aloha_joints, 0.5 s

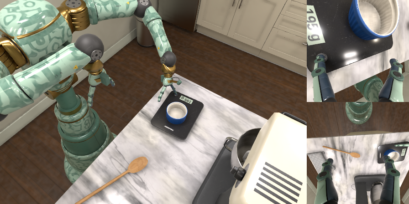R joints 112 28 -88 101 110 -98 -15, 356 -38 306, 0 0 -100, 0 100 0, 83, tips 0 -50 96, 0 49 97. L joints 86 64 -115 92 -71 31 -85, 430 246 47, 34 -42 -84, -20 -90 37, 83, tips 0 59 90, 0 -60 91. Torso joints 490. Camera 713 -286 818, -34 49 -80, 81 58 2
[1.506, 1.115, -2.011, 1.602, -1.240, 0.541, -1.481, 1.00, 0.000, 0.059, 0.090, 0.000, -0.060, 0.091, 1.962, 0.486, -1.528, 1.767, 1.923, -1.711, -0.259, 1.00, 0.000, -0.050, 0.096, 0.000, 0.049, 0.097, 0.490]

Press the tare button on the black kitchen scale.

[1.490, 1.106, -2.007, 1.588, -1.233, 0.533, -1.492, 1.00, 0.000, 0.059, 0.090, 0.000, -0.058, 0.092, 1.961, 0.484, -1.529, 1.762, 1.922, -1.712, -0.262, 1.00, 0.000, -0.049, 0.096, 0.000, 0.049, 0.097, 0.490]
